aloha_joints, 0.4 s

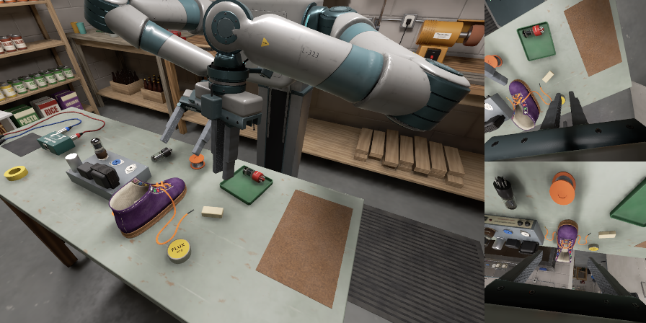R joints 102 7 -121 136 -146 98 -45, 549 -7 145, 82 5 -57, -6 100 0, 114. L joints 83 41 -68 106 81 -103 52, 627 220 211, 16 -1 -99, 18 98 2, 20. Torso joints 693. Base. Camera 907 470 527, -64 -46 -62, -57 82 -2
[1.456, 0.711, -1.192, 1.856, 1.420, -1.806, 0.908, 0.16, 1.786, 0.124, -2.121, 2.379, -2.546, 1.711, -0.792, 0.89, 0.693, 0.000, 0.000, 0.000]

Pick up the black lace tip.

[1.469, 0.439, -1.363, 1.552, 1.467, -1.728, 0.896, 0.16, 1.709, 0.160, -2.128, 2.292, -2.555, 1.606, -0.867, 0.89, 0.694, 0.000, 0.000, 0.000]
